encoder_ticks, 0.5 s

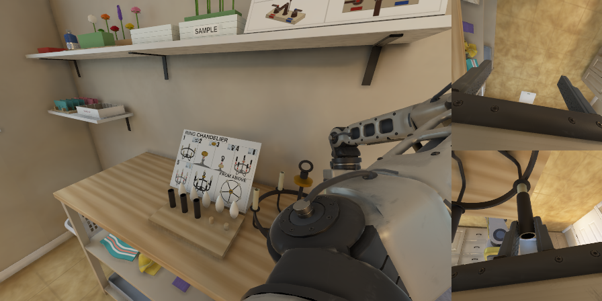R joints 55 137 -97 91 -59 90 4, -39 -570 1031, -24 43 -87, -87 -49 0, 24. L joints 149 14 -119 75 -34 98 -130, 398 66 1327, 0 0 -100, 0 100 0, 110. Torso joints 478. Base. Head -62 24. Camera 83 -82 1385, 43 -81 -41, -88 -47 0
2677,3607,945,3080,1373,3076,2097,24,3745,2206,693,2906,1666,3166,572,110,478,0,0,2048,1342,2321

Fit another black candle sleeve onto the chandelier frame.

2713,3582,896,3075,1350,3043,2101,20,3745,2207,693,2909,1665,3164,573,110,479,0,0,2048,1342,2321
